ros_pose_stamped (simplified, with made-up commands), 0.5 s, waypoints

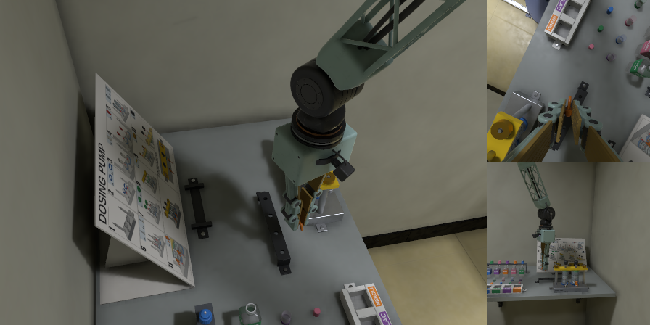R 399 -565 125, 1 0 -100, 95 32 1, 13. Base. Camera 658 -42 885, -18 -66 -73, -98 22 4
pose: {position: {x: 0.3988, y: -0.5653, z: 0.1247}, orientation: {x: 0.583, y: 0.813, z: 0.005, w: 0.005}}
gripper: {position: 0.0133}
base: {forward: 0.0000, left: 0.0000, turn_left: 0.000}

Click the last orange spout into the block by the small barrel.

pose: {position: {x: 0.3361, y: -0.6218, z: 0.2123}, orientation: {x: 0.333, y: 0.943, z: 0.002, w: -0.001}}
gripper: {position: 0.0077}
base: {forward: -0.0001, left: 0.0000, turn_left: 0.000}
